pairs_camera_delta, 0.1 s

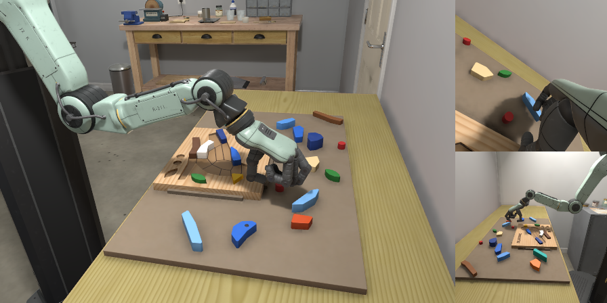R 112 77 812, 8 88 46, 95 7 -31, 30, tips 22 22 130, 22 91 131, 8 53 89, -13 48 79. Base. Camera 509, -4 -88 -47

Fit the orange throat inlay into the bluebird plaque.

position x=+19 y=+19 z=-39 rotation rx=-0.3 ry=+3.5 rz=+2.0 grip=+1 thumb thumb_x=+0 thumb_y=+0 thumb_z=+0 index index_x=+0 index_y=+0 index_z=+0 middle middle_x=+0 middle_y=+0 middle_z=+0 ring ring_x=+0 ring_y=+0 ring_z=-1 | base forward=+0 left=+0 turn_left=+0.0
